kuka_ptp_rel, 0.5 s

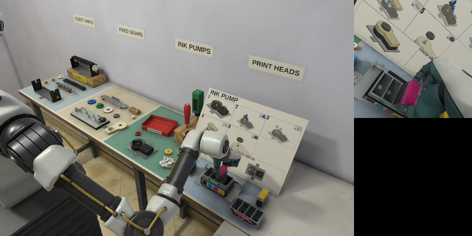R joints 17 51 103 48 -77 10, 500 -452 98, -2 1 -100, 100 2 -2, 27, tips 16 17 124, 14 73 125, 6 45 62, -10 43 56, -22 42 51. Torso joints 343. Base. Camera -151 -775 803, 64 53 -55, 63 -78 -2

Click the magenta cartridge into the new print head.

PTP_REL {A1 -0.85, A2 -1.05, A3 -0.83, A4 -1.00, A5 1.22, A6 -0.76}
GRIP(11.5)
